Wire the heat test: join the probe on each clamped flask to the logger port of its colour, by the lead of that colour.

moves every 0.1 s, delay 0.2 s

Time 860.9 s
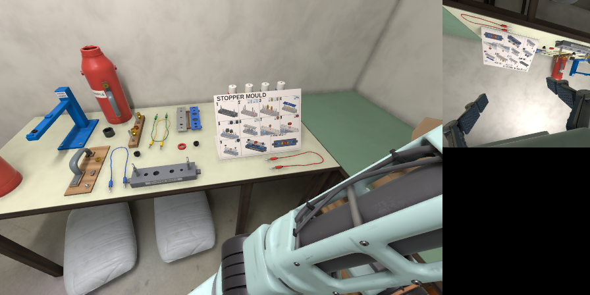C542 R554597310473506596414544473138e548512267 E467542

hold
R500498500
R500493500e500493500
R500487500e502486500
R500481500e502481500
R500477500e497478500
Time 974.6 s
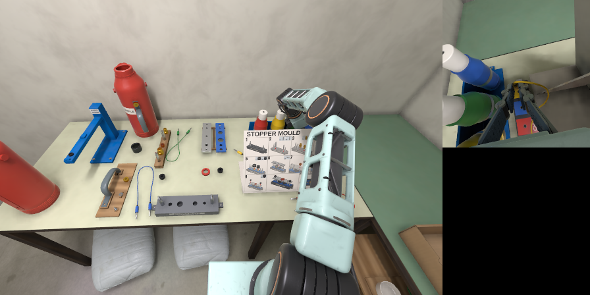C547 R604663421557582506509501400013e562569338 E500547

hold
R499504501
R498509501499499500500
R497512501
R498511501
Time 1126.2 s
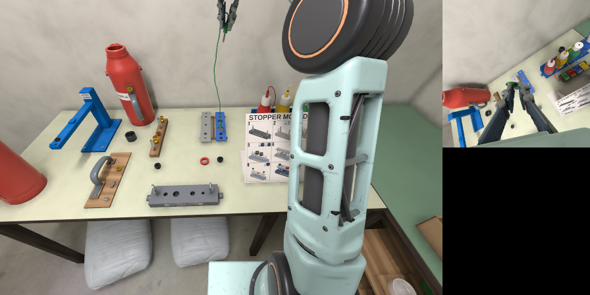C547 R500539418497584554596517478013e527516305 E500547

hold
hold
hold
hold
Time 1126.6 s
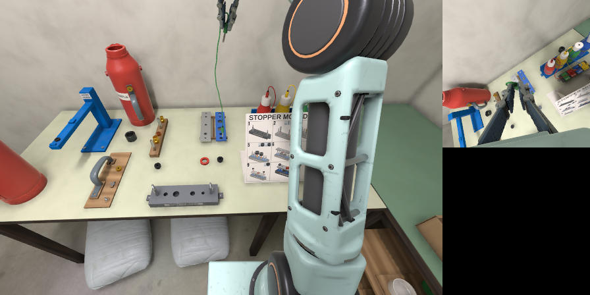C547 R500539418497584554596517478013e527516305 E500547

hold
hold
hold
hold
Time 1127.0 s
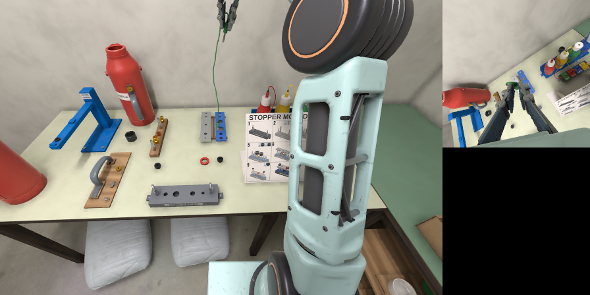C547 R500539418497584554596517478013e527516305 E500547

hold
hold
hold
hold
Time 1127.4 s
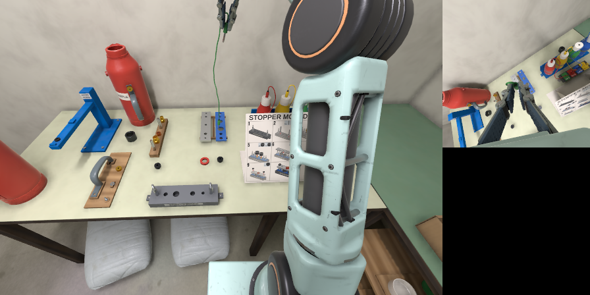C547 R500539418497584554596517478013e527516305 E500547

hold
hold
hold
hold
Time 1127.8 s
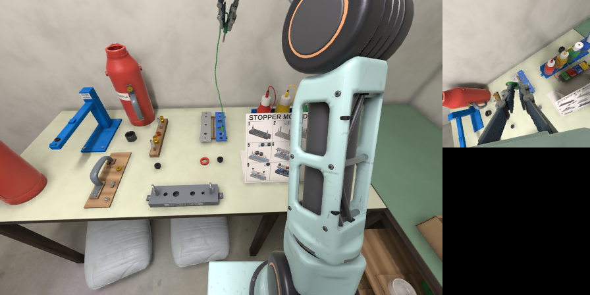C547 R500539418497584554596517478013e527516305 E500547

hold
hold
hold
hold
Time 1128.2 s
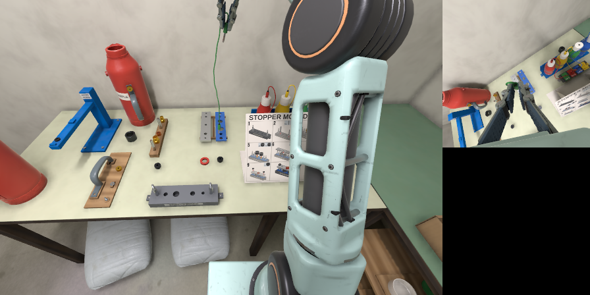C547 R500539418497584554596517478013e527516305 E500547

hold
hold
hold
hold
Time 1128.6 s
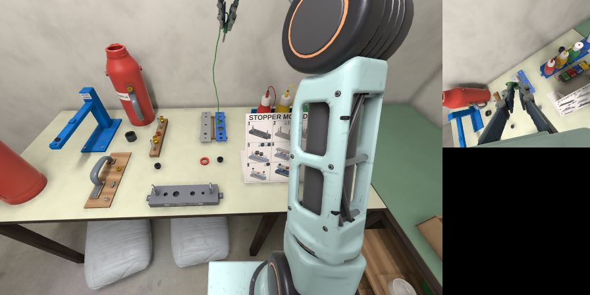C547 R500539418497584554596517478013e527516305 E500547

hold
hold
hold
hold
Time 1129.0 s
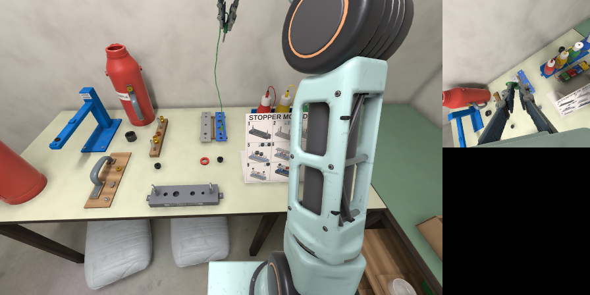C547 R500539418497584554596517478013e527516305 E500547

hold
hold
hold
hold
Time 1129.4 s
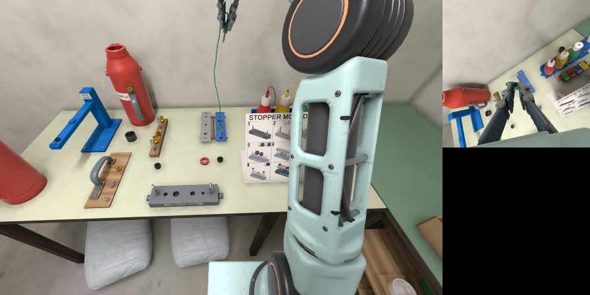C547 R500539418497584554596517478013e527516305 E500547

hold
hold
hold
hold
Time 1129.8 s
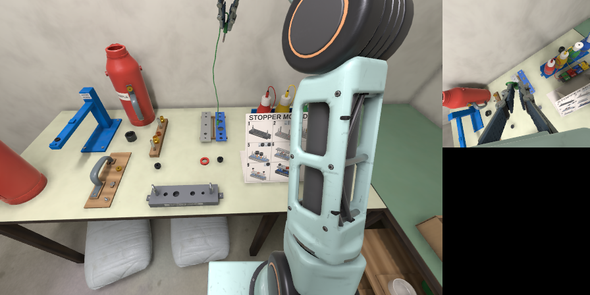C547 R500539418497584554596517478013e527516305 E500547

hold
hold
hold
hold
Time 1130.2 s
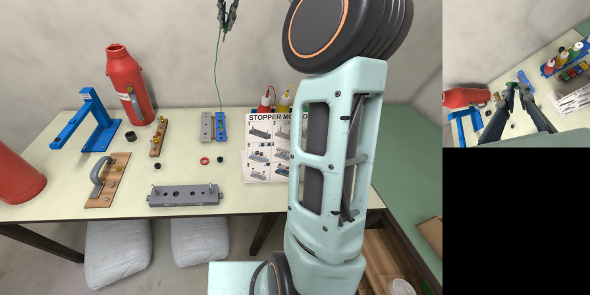C547 R500539418497584554596517478013e527516305 E500547

hold
hold
hold
hold
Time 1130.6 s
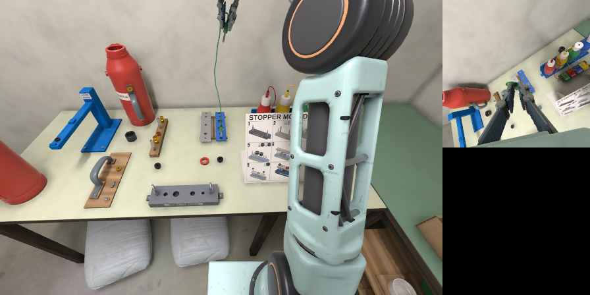C547 R500539418497584554596517478013e527516305 E500547

hold
hold
hold
hold
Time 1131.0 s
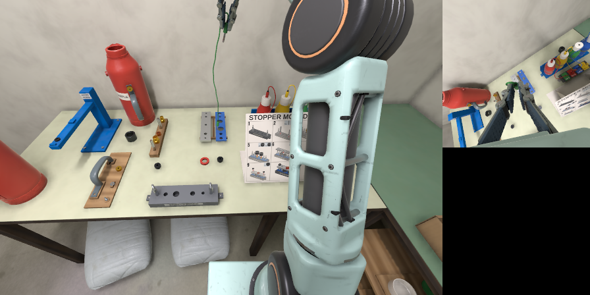C547 R500539418497584554596517478013e527516305 E500547

hold
hold
hold
hold
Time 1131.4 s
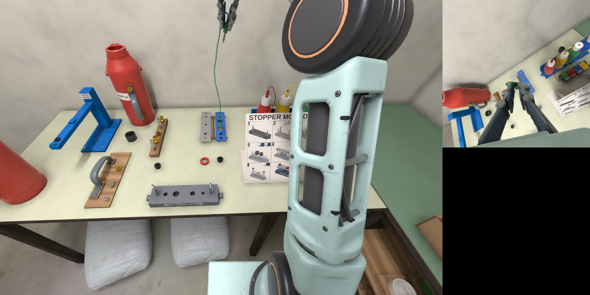C547 R500539418497584554596517478013e527516305 E500547

hold
hold
R505500500
R510500500
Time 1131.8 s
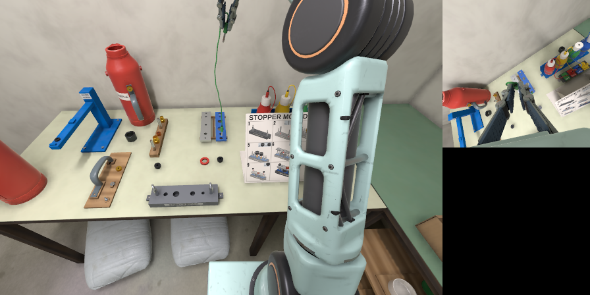C547 R500539418497584554596517478013e527516305 E500547

R513500500
R512501499
R512501499
R512501500
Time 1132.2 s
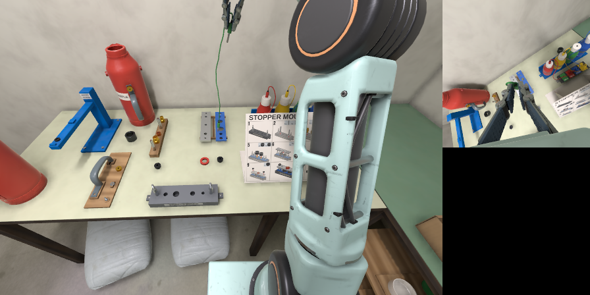C547 R503539418497584554596518478013e529515304 E500547

R513504500
R513508500
R513513499
R513518498
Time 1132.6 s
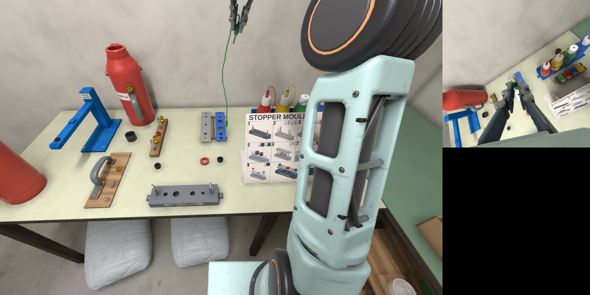C547 R509540418497584554596517478013e531514302 E500547

R514524498e510495489
R515528496500502500500e509494488
R515532493500505499500
R515534489500508499500
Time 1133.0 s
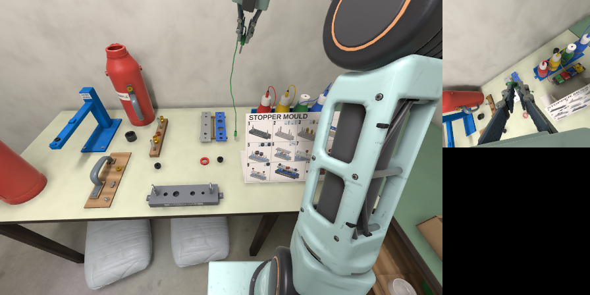C547 R515549418497584554596517477013e535512298 E500547

R517539485500514498500
R520542484500518497500
R521543486500521497500
R523543490500524496500
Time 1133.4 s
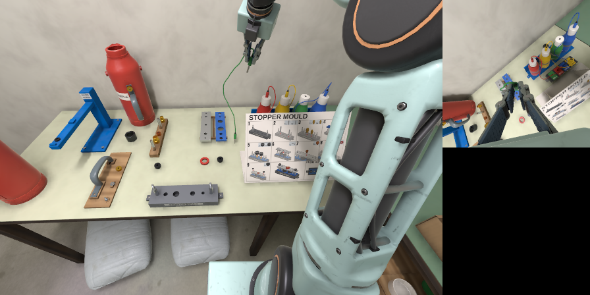C547 R523566413508584554591516462013e535508290 E500547

R524542498499526496500
R523540504499528496500
R524542506499529496500
R523544506499528496500
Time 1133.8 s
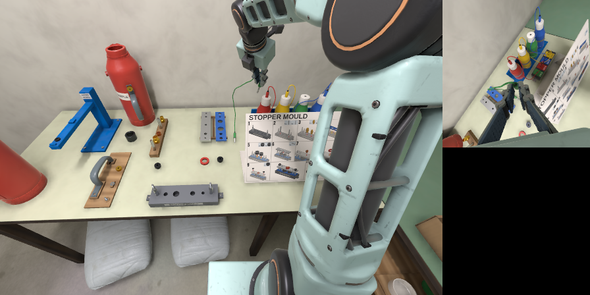C547 R533584410531583546572511432013e531509292 E500547

R523548506498528496500e492531547
R521550505497527496500
R520553504497526497500
R520554503498523497500
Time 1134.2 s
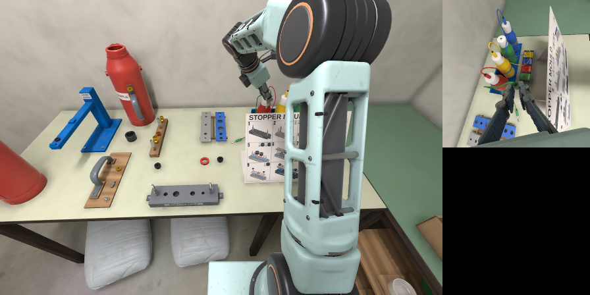C547 R543604412552582525537505407013e527519310 E500547

R520553502499519498500
R520551501499515499500
R517545501499509500500
R515540501499505500500
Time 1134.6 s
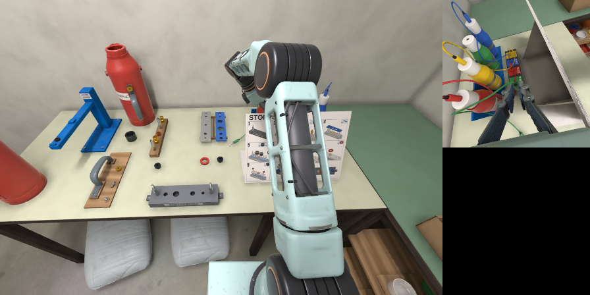C547 R552628413560580503505501400013e524538329 E500547

R511532501500503500500e507519511
R507524502
R504515504500498500500
R502507507500496500500
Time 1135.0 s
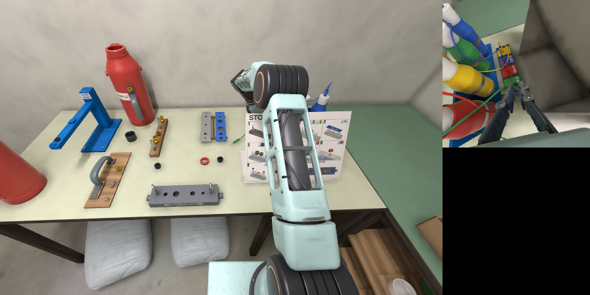C547 R558643414560580498497499400013e525550337 E500547

R501502512500493500500
R501500516500491500500
R500500519501489500500
R500500520501489500500
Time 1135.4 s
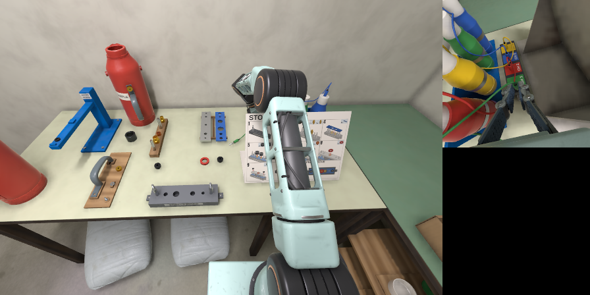C547 R559647418560580502504499400013e526553338 E500547

R500500517500490500500
R501500512500493500500
R504499504
R507498497500501500500
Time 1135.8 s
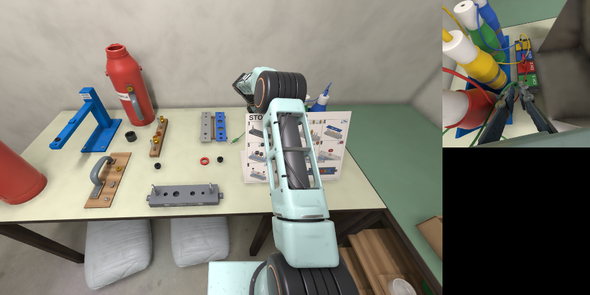C547 R559647426559580511519499402013e527555339 E500547

R509495490500504501500
R511494486500507500500
R511492485500508500500
R510494487500506500500
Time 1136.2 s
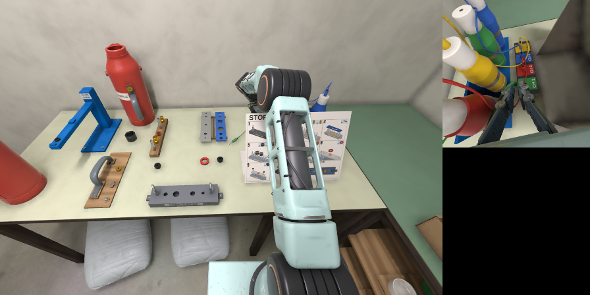C547 R562646424559580510518500402013e528553338 E500547

R507496492500503500500
R503498497
R501500499499501500500
hold
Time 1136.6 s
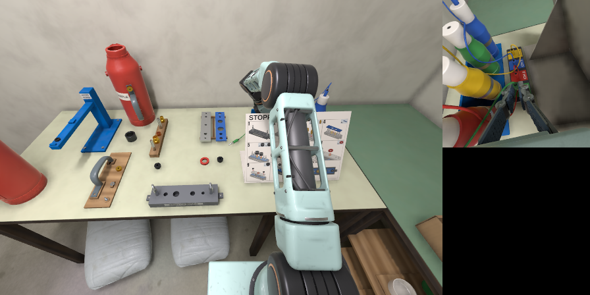C547 R566643419560580506509500400013e529550336 E500547

R500500500
hold
hold
R500503498
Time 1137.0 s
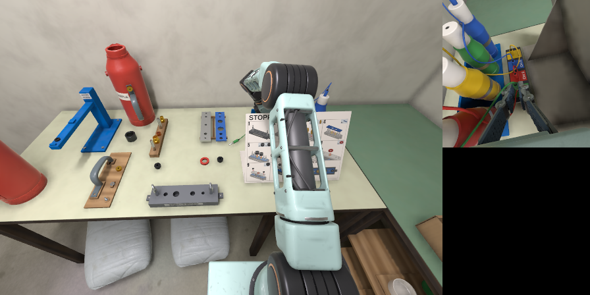C547 R566643419560580505509499400013e530550337 E500547

R500507497499501500500
R500509498
R500509500
R500505502
R500503503
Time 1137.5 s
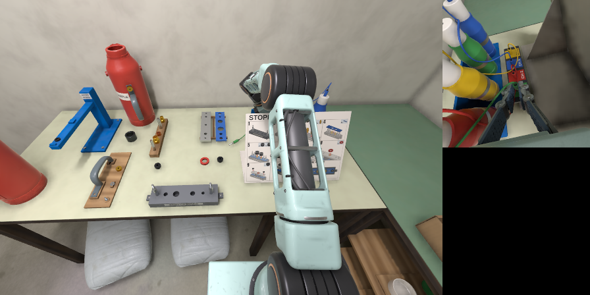C547 R566646418560580503508498400013e529551337 E500547

R500502503
hold
R500502500
R500504500
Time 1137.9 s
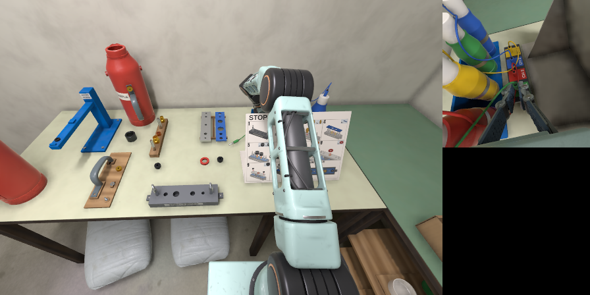C547 R566648419560580503508498400013e529553338 E500547

R500505500
R500505500
hold
hold
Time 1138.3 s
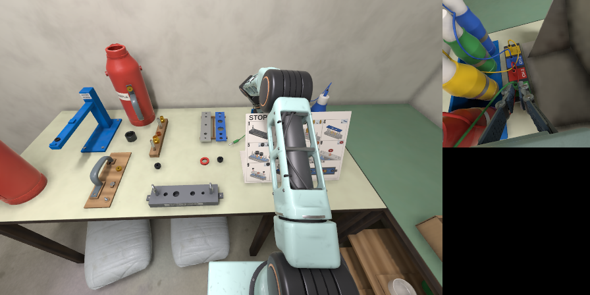C547 R566649419560580503508498400013e529554338 E500547

R500500500
hold
hold
R500498500
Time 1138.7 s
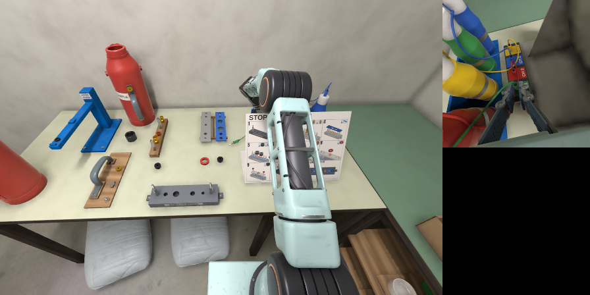C547 R566650419560580504508499400013e529554339 E500547

R500496501500500499500
R500495501
R500496501
R501498504
R502499506
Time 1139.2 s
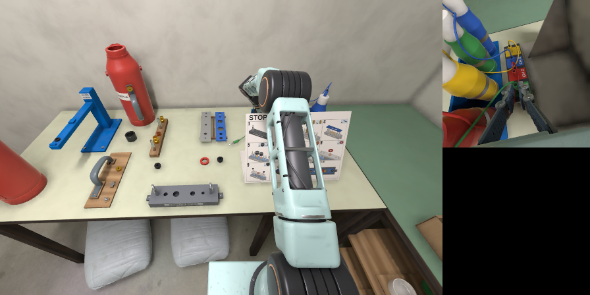C547 R566649419560580503508498400013e529554339 E500547

R503501509
R503501511
R503501511
R503501508
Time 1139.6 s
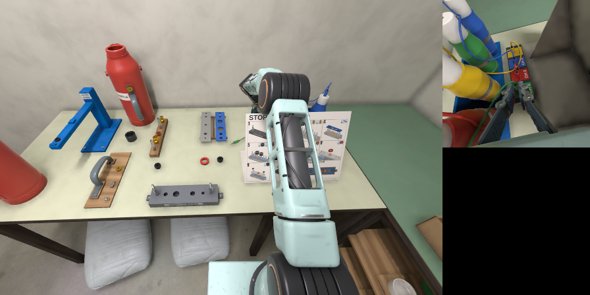C547 R567648421561579503508498400012e529557340 E500547

R501500502
R499500496
R497500491e503488495
R496499488
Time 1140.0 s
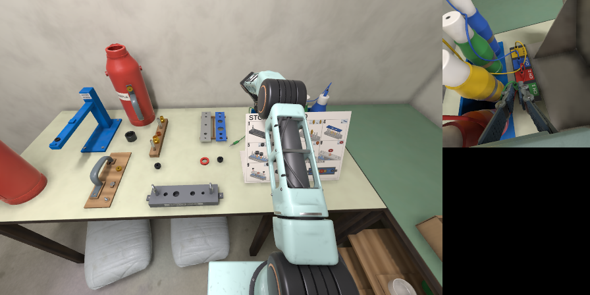C547 R568648425561580503508498400013e529560341 E500547

R497499489
R497500492
hold
R500501499
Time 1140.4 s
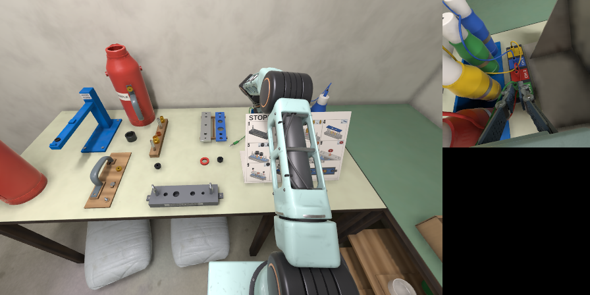C547 R567648421561579504508499400012e530555339 E500547

R500502500
R500504500
R500505500
R499507500
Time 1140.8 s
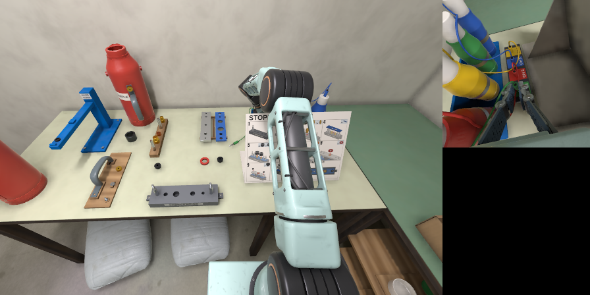C547 R566648419561579504508499400012e530554339 E500547

R500505500
hold
hold
R500503499500500501500
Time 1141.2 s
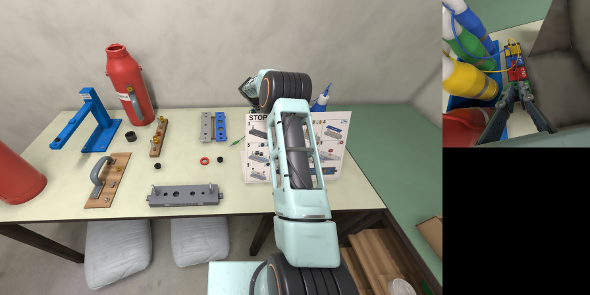C547 R566650419561579504508498400012e529555339 E500547

R500505499
R500507499
R500509500
R500510500
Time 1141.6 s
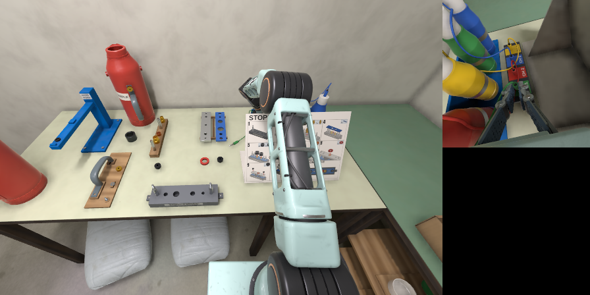C547 R566651420560580504508499400012e530555339 E500547

R500508499
R500509499
R500509500
hold
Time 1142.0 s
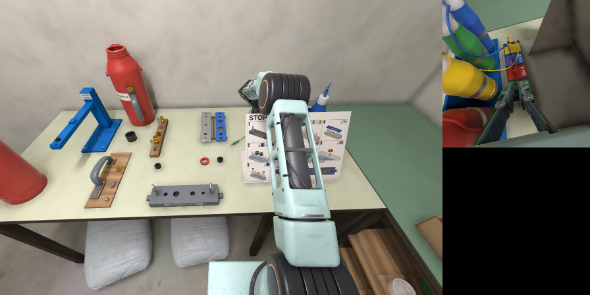C547 R566653420561579504508499400012e529556340 E500547

R500509500499500502500
hold
hold
R500510499
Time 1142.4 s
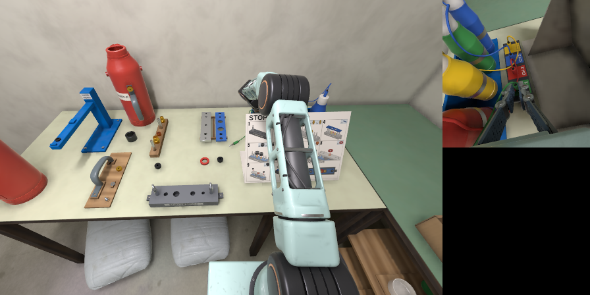C547 R566653420560580504508499400012e529557340 E500547

R500512499499500502500
R500513499
R500514499
R501513499
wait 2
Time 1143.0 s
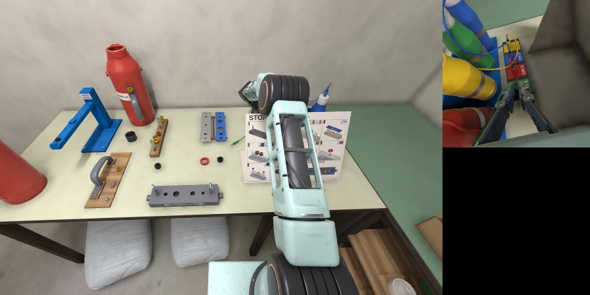C547 R566654420560580504508499400013e529557340 E500547

R500501501500500500500
hold
hold
hold
R500500500
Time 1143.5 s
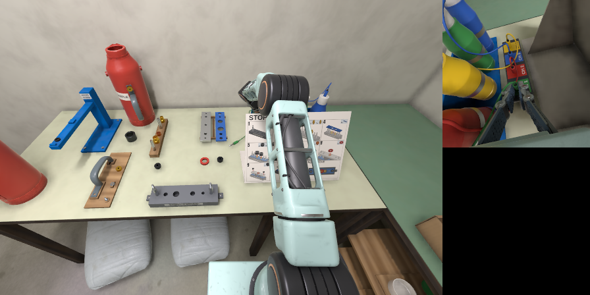C547 R566654419560580504507499400013e529557340 E500547

hold
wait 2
R500500500500500500515
hold
hold
